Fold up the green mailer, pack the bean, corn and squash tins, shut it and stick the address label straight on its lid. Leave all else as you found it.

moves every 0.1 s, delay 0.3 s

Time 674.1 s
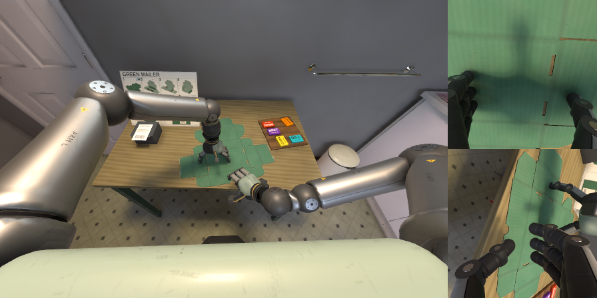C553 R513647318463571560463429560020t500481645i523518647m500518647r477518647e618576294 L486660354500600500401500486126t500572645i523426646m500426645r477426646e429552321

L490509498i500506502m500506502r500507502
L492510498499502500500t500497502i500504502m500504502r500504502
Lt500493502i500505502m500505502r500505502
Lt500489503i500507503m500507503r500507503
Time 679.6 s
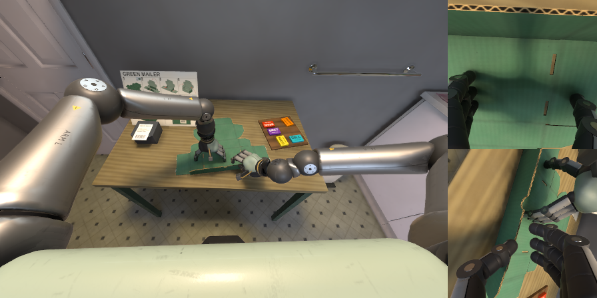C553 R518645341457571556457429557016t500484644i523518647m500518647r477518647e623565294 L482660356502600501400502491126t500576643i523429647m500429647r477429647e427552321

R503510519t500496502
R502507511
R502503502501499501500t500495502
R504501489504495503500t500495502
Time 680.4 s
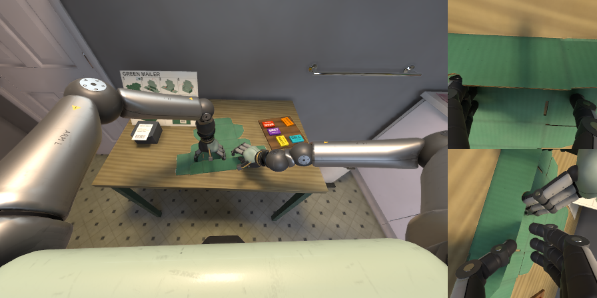C553 R520649348452568556457426552018t500482645i523518647m500518647r477518647e625567290 L483660356502600501400502491126t500576643i523429647m500429647r477429647e428552321

R534507489510489511500t500500499e519497465
R534507498507488508500t500502499
R526505507504486504500t500503499
R509502522501484502500
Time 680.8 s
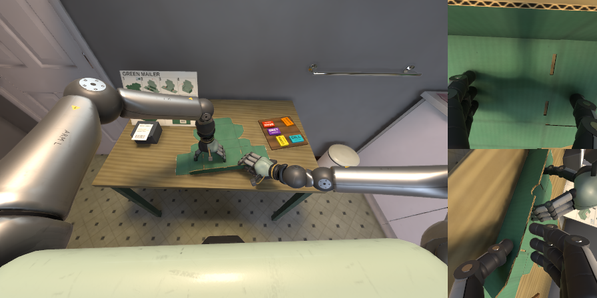C553 R529650337436554555460416536023t500477646i523518647m500518647r477518647e635568274 L482659356502600501400502491126t500576643i523429647m500429647r477429647e427552321

R496500531500482501500
R488499530500480500500
R483500522500479499500
R477499513500477499500e475497539
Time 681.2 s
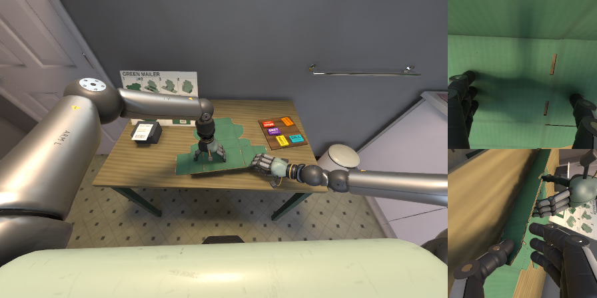C553 R537651341424546545460411524021t500479645i523518647m500518647r477518647e636566273 L482660357502600501400502491126t500576643i523429647m500429647r477429647e427552322

R472499506500477500500e471497540
R471500499500480500500
R472500493500483500500
R476500487500486500500
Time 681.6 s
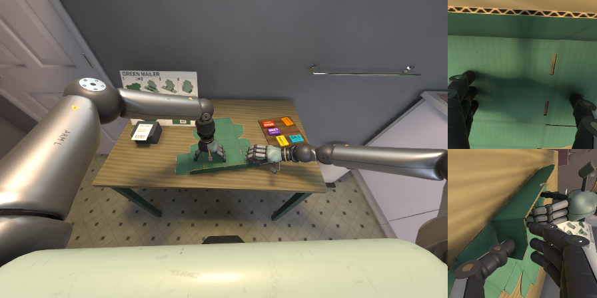C553 R529651350413547515454411508020t500480645i523518647m500518647r477518647e624565292 L482660356502600501400502491126t500576643i523430647m500429647r477429647e427552321

R481500486500490500500
R489500489500493499500
R496500494500496499500
R503500500
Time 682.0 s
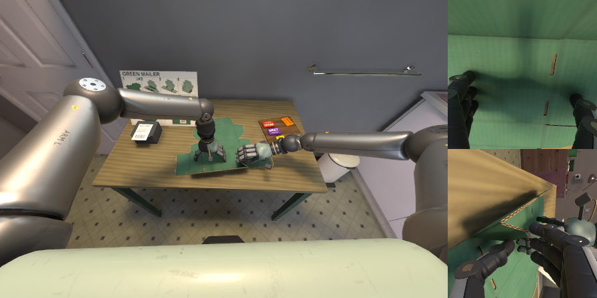C553 R519651346412546494454411496020t500480645i523518647m500518647r477518647e617565300 L482660356502600501400502491126t500576643i523429647m500429647r477429647e427552321

R512500505499500499500
R525499513500500498500
R535497520501500496500
R541496525501500492500
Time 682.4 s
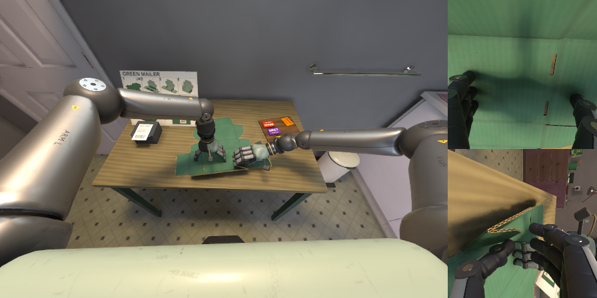C553 R518651344412547489453412494020t500480645i523518647m500518647r477518647e616564301 L482660356502600501400502491126t500576643i523429647m500429647r477429647e427552321

R541496529501500489500
R531498536501500488500
R517502544501500488500
R506508554501500489500
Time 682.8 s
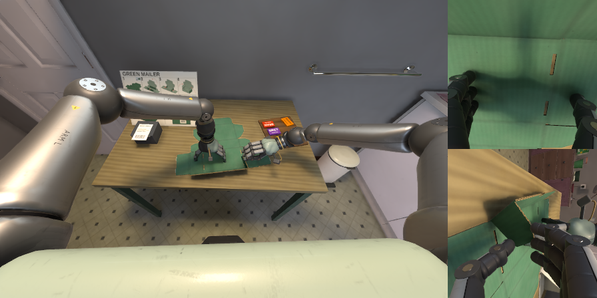C553 R531650351416553490448415493021t500480645i523520647m500519647r477518647e617560300 L482660356502600501400502491126t500576643i523429647m500429647r477429647e427552321

R499513555501500491500
R496517542501500493500
R495518524501500495500
R496517510
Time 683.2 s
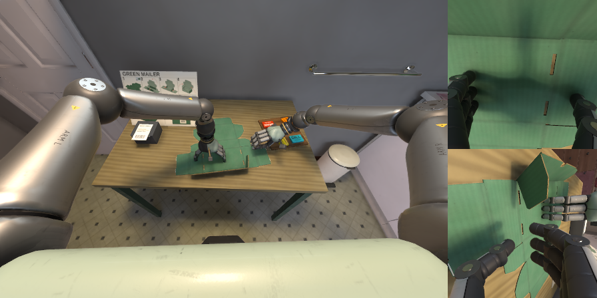C553 R542651373427567491433426492020t500480645i523518647m500518647r477518647e601559313 L482660356502600501400502491126t500576643i523429647m500429647r477429647e427552321

R497513503
R498510501
R498507500
Rt500496501
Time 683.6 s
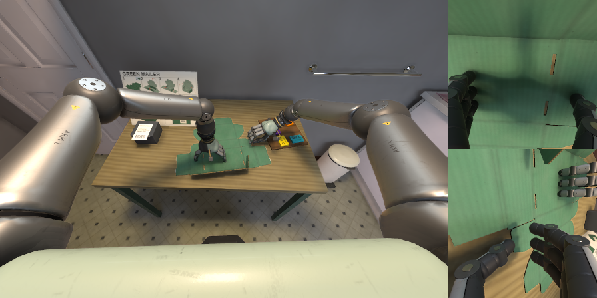C553 R541658383431571491429430492020t500480645i523518647m500518647r477518647e592563316 L483660356502600501400502491126t500576643i523429647m500429647r477429647e427552321

Rt500494502
Rt500492503
Rt500491503
Rt500490503
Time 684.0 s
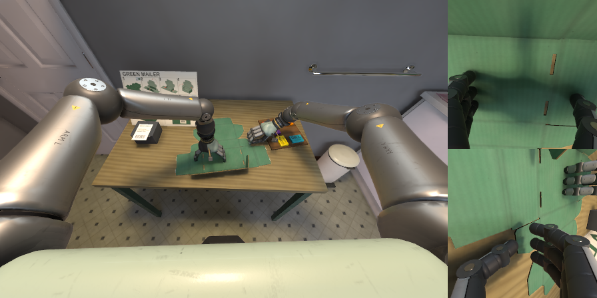C553 R540660383431572491429430491016t500485643i523518647m500518647r477518647e591565317 L482660356502600501400502491126t500576643i523429647m500429647r477429647e427552321

R496502498t500489503
R495501498t500489504
R494501498t500489504
R493502497t500490503
R490503497t500490503
R489502497
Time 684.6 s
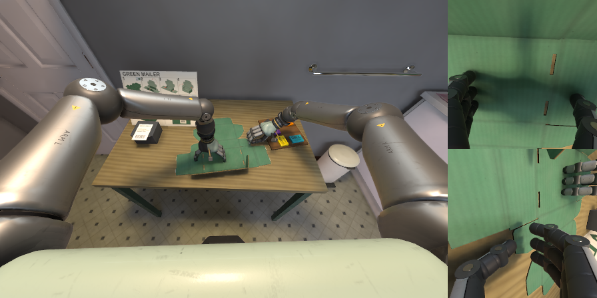C553 R540659383431572492429430491018t500483644i523518647m500518647r477518647e591565317 L482660356502600501400502491126t500576643i523429647m500429647r477429647e427552321

R490498497
R491494497
R491488497
R490483497t500499501
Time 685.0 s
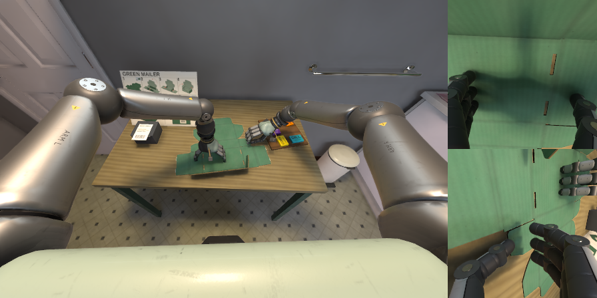C553 R537658383431572492428431491021t500479645i523518647m500518647r477518647e591564317 L482660356502600501400502491126t500576643i523429647m500429647r477429647e427552321

R486479497t500504500
R481479496t500509499
R474482495500499501500t500513498
R467488494t500516497
